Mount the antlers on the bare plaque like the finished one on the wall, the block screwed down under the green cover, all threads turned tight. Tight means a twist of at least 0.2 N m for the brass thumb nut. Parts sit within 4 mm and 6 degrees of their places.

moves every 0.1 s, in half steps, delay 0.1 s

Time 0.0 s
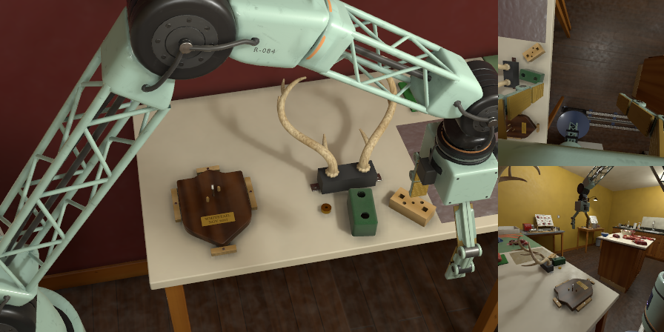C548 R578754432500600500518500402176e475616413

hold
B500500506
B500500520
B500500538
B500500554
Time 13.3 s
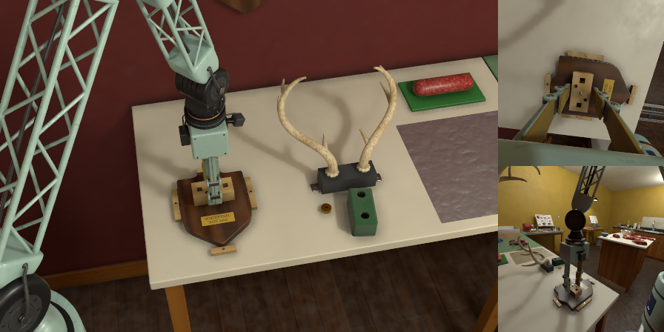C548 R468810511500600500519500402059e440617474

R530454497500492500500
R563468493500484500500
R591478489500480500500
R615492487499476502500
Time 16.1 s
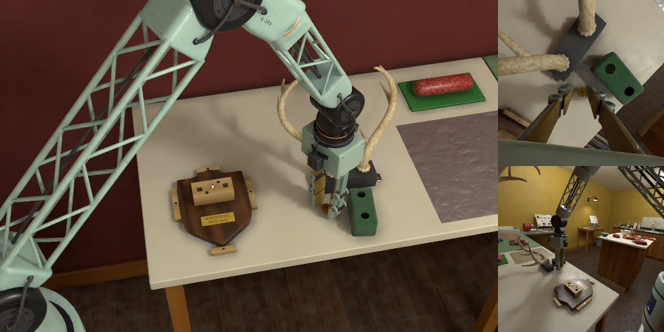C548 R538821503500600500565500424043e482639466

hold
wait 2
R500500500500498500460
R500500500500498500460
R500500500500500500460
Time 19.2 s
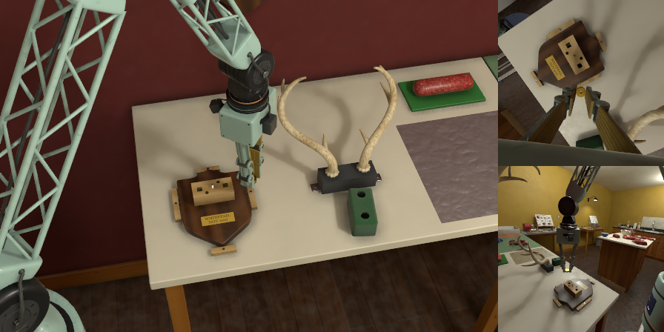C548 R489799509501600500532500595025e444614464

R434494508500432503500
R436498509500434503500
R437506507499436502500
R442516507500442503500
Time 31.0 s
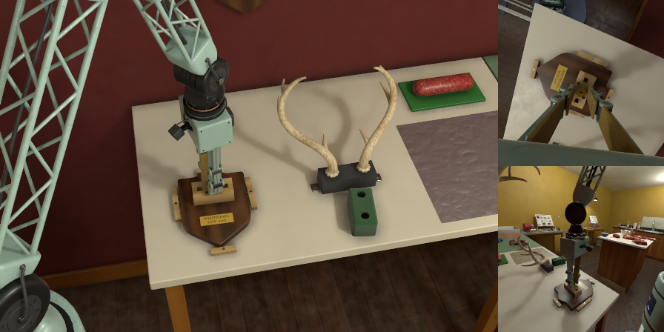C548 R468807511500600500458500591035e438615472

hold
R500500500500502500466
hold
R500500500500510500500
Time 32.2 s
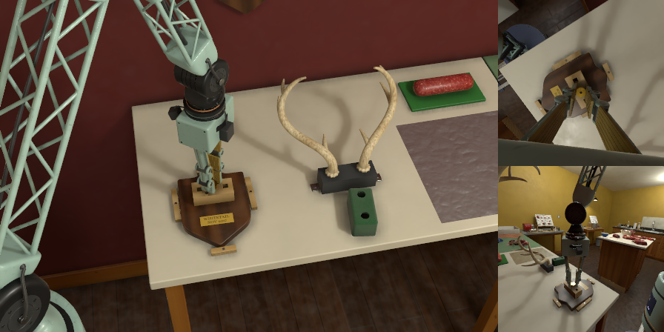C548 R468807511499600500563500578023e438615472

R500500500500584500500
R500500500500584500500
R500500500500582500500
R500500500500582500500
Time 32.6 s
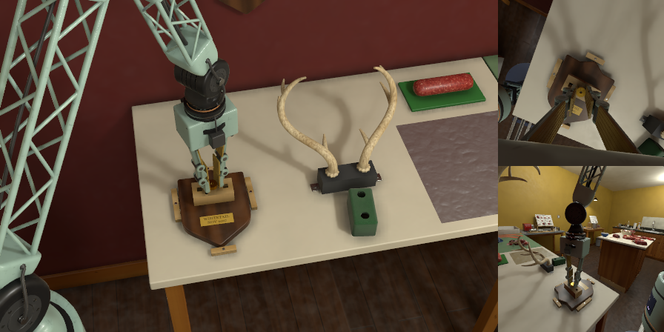C548 R468807511500600500594500535023e439615471

R498500499500584500500
R498500499500584500500
R498500499500584500500
R498500499500582500500
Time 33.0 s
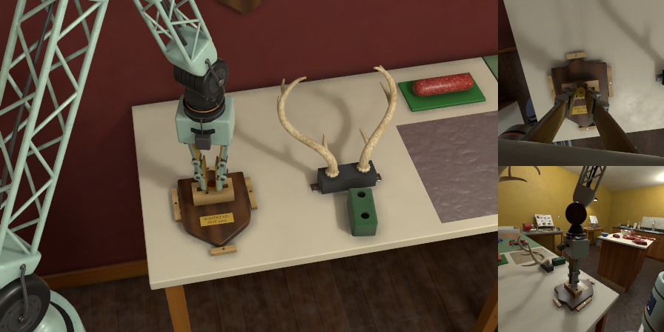C548 R468807511500600500597500476023e438615471

R498500499500584500500
R498500499500584500500
R498500499500584500500
R498500499500582500500
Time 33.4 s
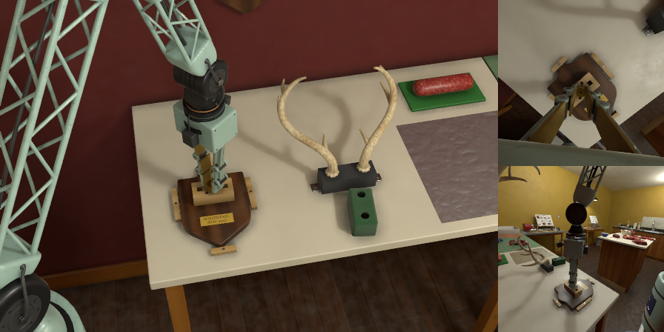C548 R468807511501600500566500425023e438615471

R498500499500582500500
R498500499500584500500
R498500499502584501500
R498500499500584503500
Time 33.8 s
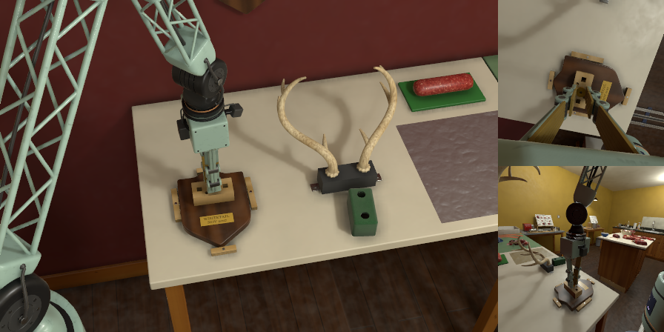C548 R468807511501600500504500400023e438615472

R498500499502582501500
R498500499500582500500
R498500499500584500500
R500500500500584503500
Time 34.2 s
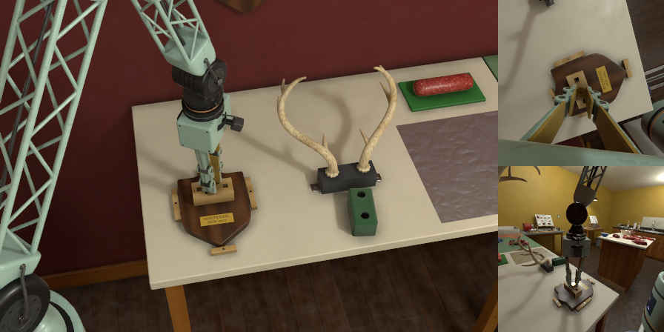C548 R468807511501600500453500412023e438615472

R500500500502584501500
R500500500500584500500
R500500500500584500500
R500500500500584500500
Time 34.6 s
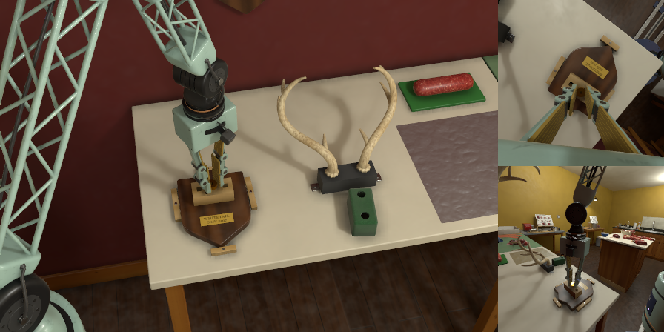C548 R468807511500600500408500461023e438615472

R500500500500586500500
R499500502500586500500
R500500500500586500500
R500500500500580500500
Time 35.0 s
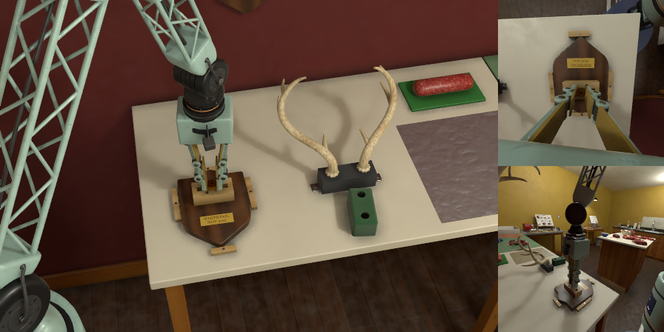C548 R468807511500600499401500514023e438615472

R500500500500552500500
R500500500500520500500
hold
hold
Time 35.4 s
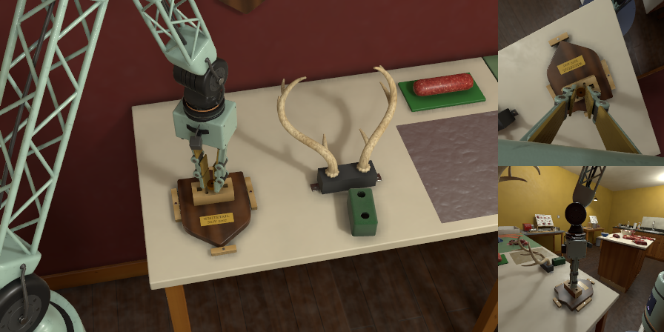C548 R468807511500600499407500537023e438615472

R500500500500498500511
R500500500500490500500
R500500500500462500500
R500500500500432500500
R500500500500416500500
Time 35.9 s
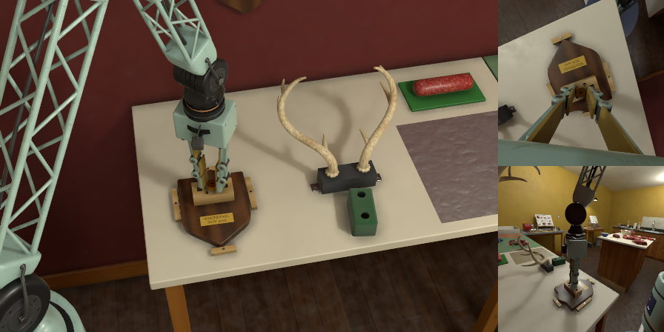C548 R468807511500600499402500520034e438615472

R500500500500412500500
R500500500500414500500
R500500500500416500500
R500500500500416500500
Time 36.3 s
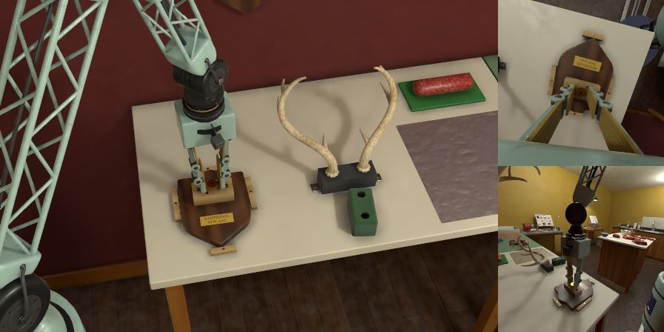C548 R468807511500600500409500459034e438615472

R500500500500416500500
R500500500500418500500
R500500500500418500500
R500500500500416500500
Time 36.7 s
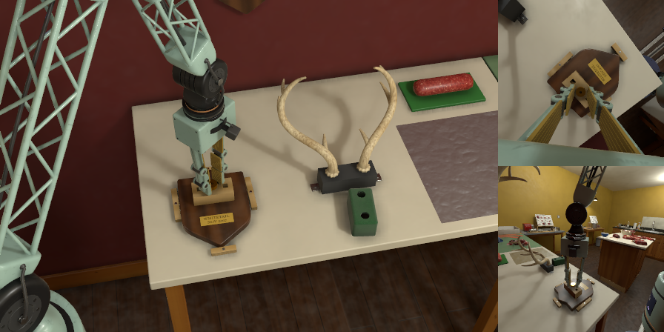C548 R468807511500600500455500411034e438615472

R500500500500416500500
R500500500500418500500
R502500501500418500500
R500500500500416500500
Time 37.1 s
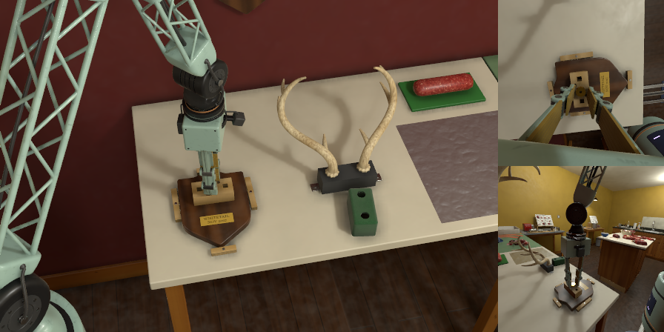C548 R468807511500600500506500400034e438615471

R500500500500416500500
R500500500500418500500
R500500500500418500500
R500500500498416499500
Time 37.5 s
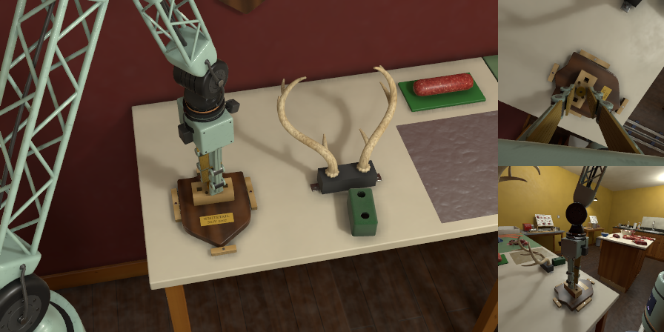C548 R468807511500600501561501421034e439615471

R500500500498416499500
R500500500500418500500
R500500500500418500500
R500500500500418500500
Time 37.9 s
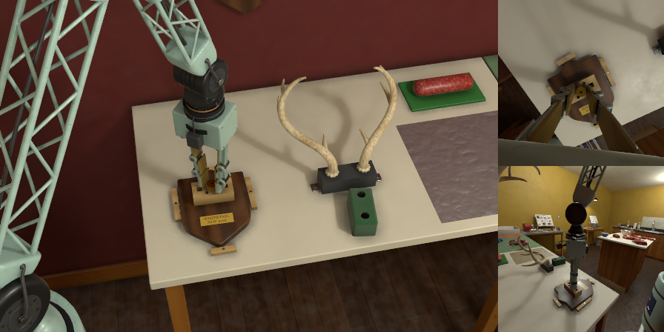C548 R468807511500600500595500470034e438615472

R500500500500416500500
R500500500500416500500
R500500500500418500500
R500500500500418500500
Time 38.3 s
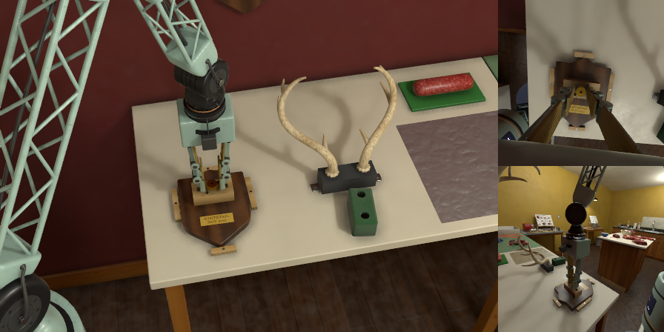C548 R468807511500600500596500530034e439615472

R500500500500418500500
R500500500500416500500
R500500500500414500500
R500500500500414500500
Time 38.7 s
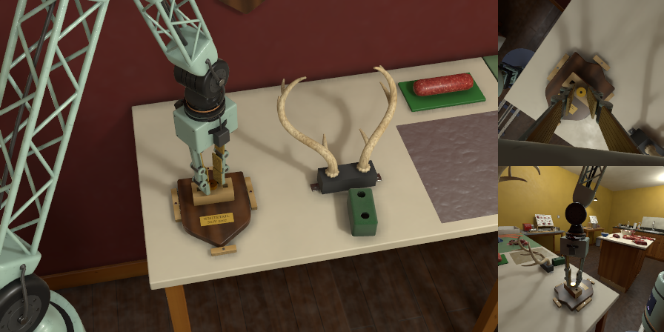C548 R468807511500600500562500578034e439615472

R498500499500414500500
R500500500500414500500
R500500500500414500500
R500500500500414500500
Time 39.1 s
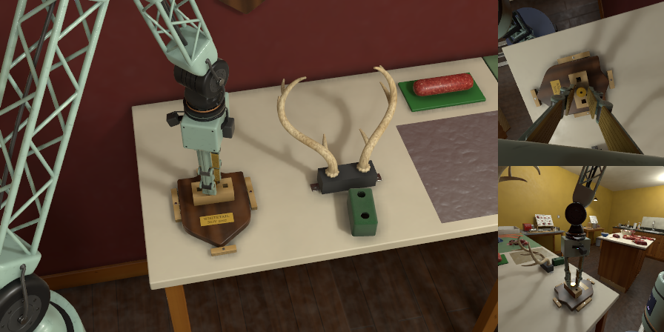C548 R468807511499600500504500600034e439615472

R500500500500420500500
R500500500500452500500
R500500500500482500500
hold
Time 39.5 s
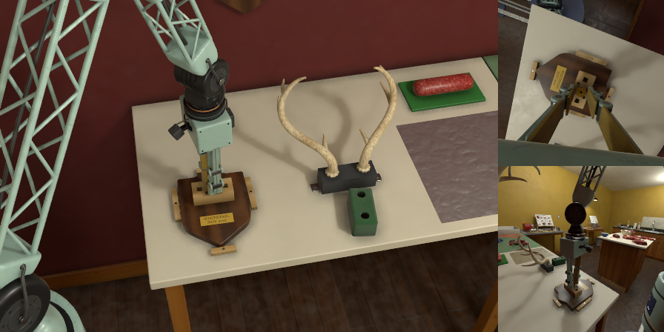C548 R468807511500600500460500592034e438615472

hold
R500500500500504500466
R500500500500512500500
R500500500500540500500
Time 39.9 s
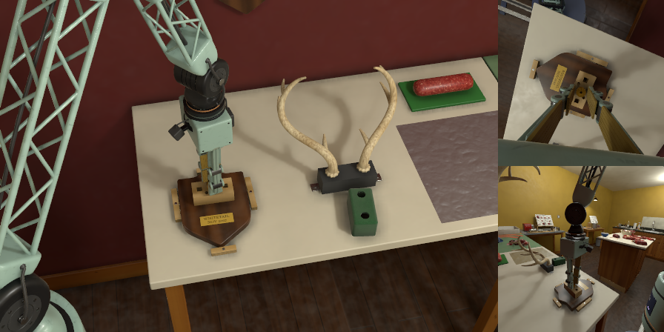C548 R468807511500600500461500592034e438615472

R500500500500568500500
R500500500500584500500
R500500500500586500500
R500500500500582500500
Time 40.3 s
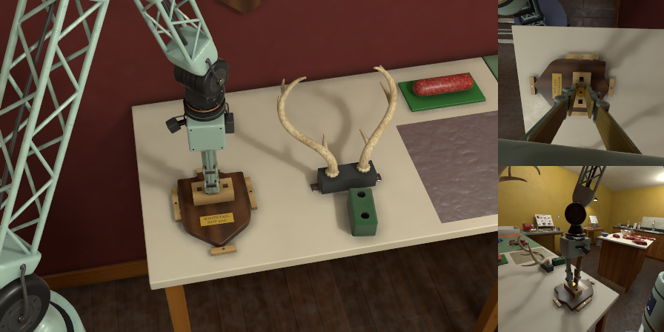C548 R468807511500600500509500600024e439615472

R500500500500564500500
R500500500500542500500
R500500500500530500500
R500500500500528500500
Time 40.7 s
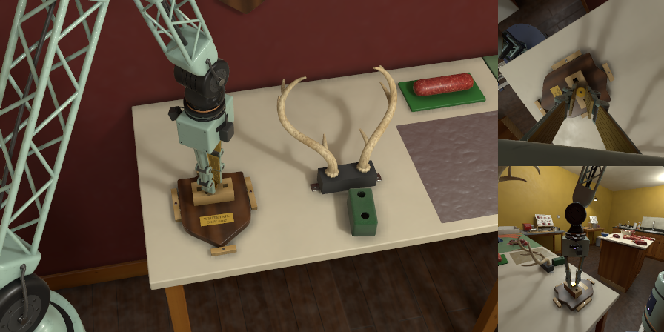C548 R468807511500600500548500588023e439615472

R500500500500528500500
R500500500500528500500
R500500500500528500500
R500500500500538500500
